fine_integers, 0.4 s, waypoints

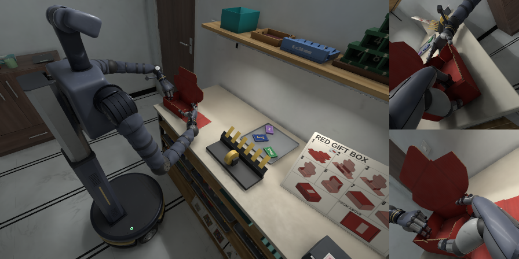R 540 -58 66, 4 99 -10, 100 -3 9, 96, tips 22 7 125, 22 114 121, 15 127 120, -11 46 106, -19 34 61. L 561 140 43, 3 -16 -99, 6 99 -16, 10, tips 16 -34 125, 24 -59 125, 6 -59 124, -10 -44 55, -22 -42 51. Base. Camera -146 -823 807, 53 52 -67, 71 -70 2
54017,-5841,6554,-12747,-13305,-12487,9600,2159,734,12474,2203,11383,12071,1549,12666,12006,-1110,4556,10554,-1875,3388,6064,56066,14030,4342,849,31003,-2484,998,1578,-3416,12478,2355,-5900,12487,649,-5927,12365,-989,-4400,5527,-2185,-4160,5054,0,0,0

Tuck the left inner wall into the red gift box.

54325,-5872,5751,-12906,-13030,-12224,8294,2166,1062,12479,2185,11442,12042,602,12411,12201,-1117,4546,10510,-1905,3425,6076,55978,14204,2536,808,31351,-2370,2266,1476,-2723,12369,2358,-6432,12493,649,-6429,12420,-981,-4108,6452,-2142,-3969,5506,1,0,-1
